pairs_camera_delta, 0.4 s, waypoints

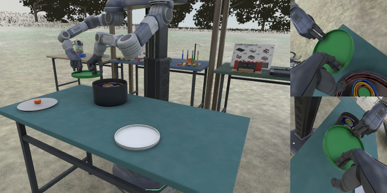R -477 -184 1379, -12 91 40, 79 33 -51, 31, tips 15 24 125, 24 70 125, 6 70 126, -10 40 66, -21 39 60. L -296 -141 1249, 12 97 23, 78 5 -62, 30, tips 15 -25 124, 23 -69 125, 7 -69 125, -10 -40 66, -21 -39 60. Base. Camera 426, 0 -95 -32

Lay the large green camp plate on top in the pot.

R: position x=-8 y=-2 z=+6 rotation rx=+0.9 ry=+0.0 rz=+1.2 grip=-15 thumb thumb_x=+1 thumb_y=+0 thumb_z=+0 index index_x=-2 index_y=-14 index_z=-4 middle middle_x=-1 middle_y=-16 middle_z=-6 ring ring_x=+0 ring_y=+0 ring_z=+1 little little_x=+0 little_y=+0 little_z=+1 | L: position x=+6 y=+3 z=-4 rotation rx=-0.7 ry=+0.2 rz=-0.8 grip=-15 thumb thumb_x=+0 thumb_y=+0 thumb_z=+0 index index_x=-2 index_y=+16 index_z=-5 middle middle_x=+0 middle_y=+14 middle_z=-5 ring ring_x=+0 ring_y=+0 ring_z=+1 little little_x=+0 little_y=+0 little_z=-1 | base forward=-18 left=+108 turn_left=-0.2
